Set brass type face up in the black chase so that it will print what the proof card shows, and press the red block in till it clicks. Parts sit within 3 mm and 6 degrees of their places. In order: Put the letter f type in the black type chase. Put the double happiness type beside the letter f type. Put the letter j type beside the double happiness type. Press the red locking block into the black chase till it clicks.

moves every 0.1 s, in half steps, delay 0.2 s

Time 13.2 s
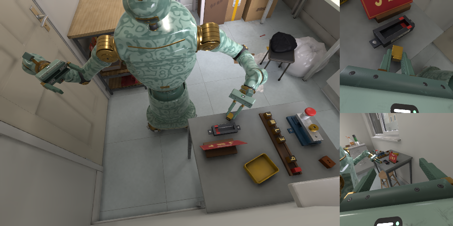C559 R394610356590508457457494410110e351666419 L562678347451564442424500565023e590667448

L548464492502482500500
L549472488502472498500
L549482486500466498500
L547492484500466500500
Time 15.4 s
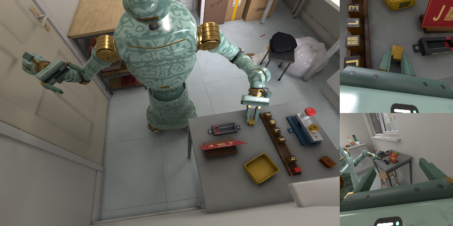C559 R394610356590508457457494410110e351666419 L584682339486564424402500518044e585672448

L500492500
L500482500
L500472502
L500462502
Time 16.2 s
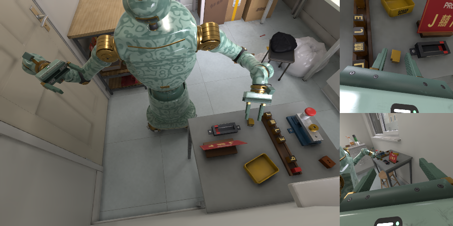C559 R394610356590507457457494410110e351666419 L584673339487567427402500518044e592666444

L500494498556502489500
L500496500546500490500
L500498502536500492500
L500498502532502494500
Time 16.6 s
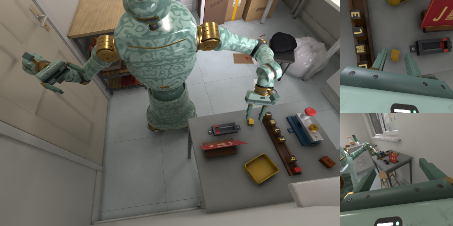C559 R394610356590508457457494410110e351666419 L583671338492589455402500518044e609640428

L504498504534500494500e511322445
L508498504540498492500e484296421
L504498502546498492500
L500500498552500491500
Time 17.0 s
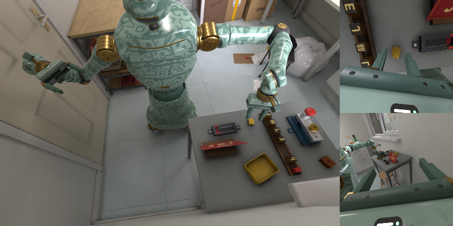C559 R394610356590507457457494410110e351666419 L584671338498599485401501517044e610604414

L502500498560500489500
L502500498566500489500
L500502498564500489500
L500504496556502489500e429520391
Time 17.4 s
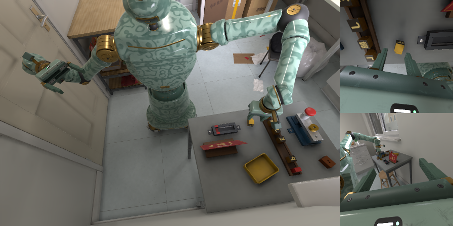C559 R394610356590508457457494410110e351666419 L584671338505596529401500517044e595587386

L500502498540502492500
L500500500522500495500e476524461
L500498502510500498500
L502500502502500500500
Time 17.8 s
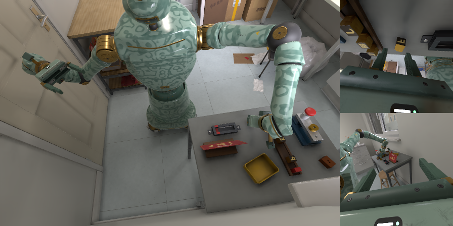C559 R394610356590508457457494410110e351666419 L583672337510582556402500518044e583591368

hold
L500498500
L502498502
L506498506 B500500498
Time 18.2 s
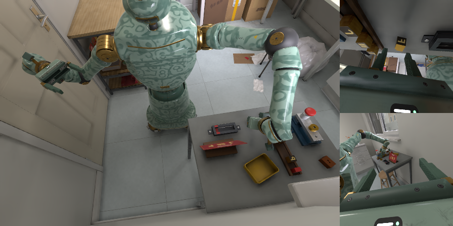C559 R394610356590508457457494410110e351666419 L583672337510581558402500518044e583592368

L511498511500498500500 B500500494
L515500517500496500500 B500500490
L521500523500494500500 B500500486
L526498526500492500500 B500500483
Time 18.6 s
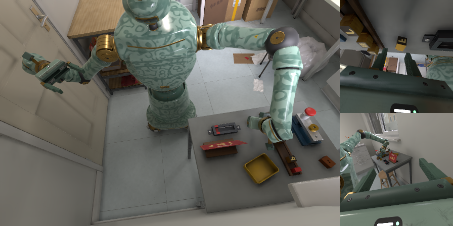C559 R393610357589508456456494410110e350666421 L583672337510581558402500518044e584591368

L528498530500492500500 B500500482
L529500533500494500500 B500500480
L532500533500492500500 B500500479
L530498535500492500500 B500500479
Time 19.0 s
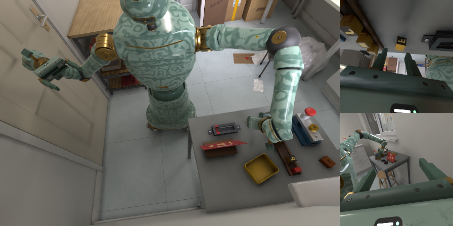C559 R388610361587507451452494413110e349666428 L583672337510581558402500517044e585591368

L531498532500492500500e528504530 B500500480
L529500530500492500500e527506528 B500500481
L525500526500494500500e521500527 B500500483
L520500523500496500500e516500521 B500500485
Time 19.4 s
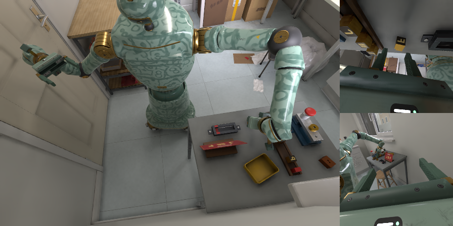C559 R383610367584507446446494416110e347666435 L583672337510581558402500517044e586591367

L516498519502496500500e513502516 B500500488
L511498512 B500500492
L508500507500498500500
hold
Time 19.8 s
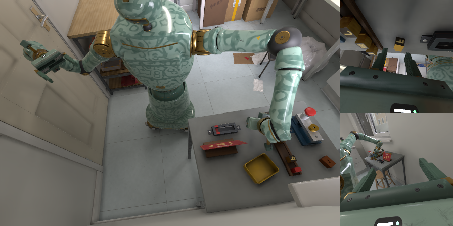C559 R379610370581507442443494418110e347666440 L582672336510581558402500518044e585591367

hold
hold
L500500500500500500497
L498504500
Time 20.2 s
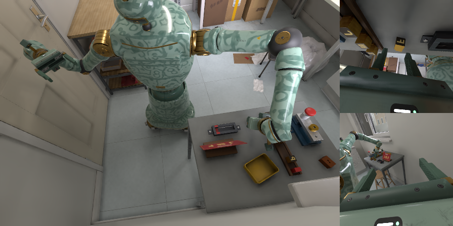C559 R379610371581507442443494418110e347666440 L583672337510581558402500518044e586592367

L494510499
L491520498
L493526497
L498526500
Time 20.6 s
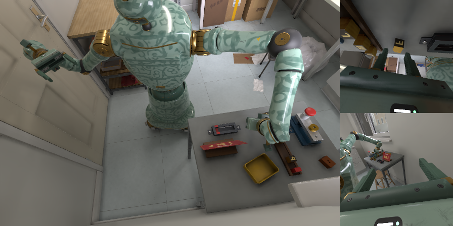C559 R379610371581508442443494418110e347666440 L582675336510581558402499518041e585593366

L500522502
L500514502
L500508500
hold
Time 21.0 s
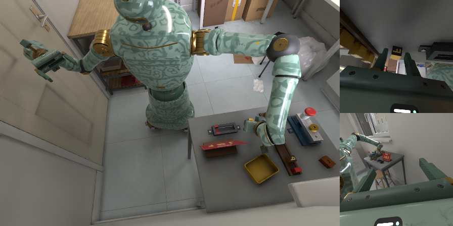C559 R379610371581508442443494418110e347666440 L581680336510581558402499518041e585596364

hold
L500500502500500498472
hold
hold
